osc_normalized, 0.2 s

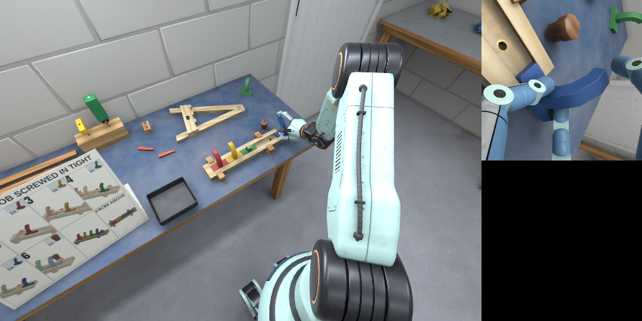R 520 -340 54, 82 -2 -58, 33 -80 49, 50, tips 0 -17 147, 54 31 147, -16 8 146. Base. Camera 35 173 760, 49 -30 -82, -51 -86 0

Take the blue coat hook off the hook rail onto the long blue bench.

[0.006, -0.102, 0.001, 0.020, 0.006, 0.002, 0.52, 0.000, 0.000, 0.000, 0.000, 0.000, 0.000, 0.000, 0.000, 0.000, 0.000, 0.000, 0.000]
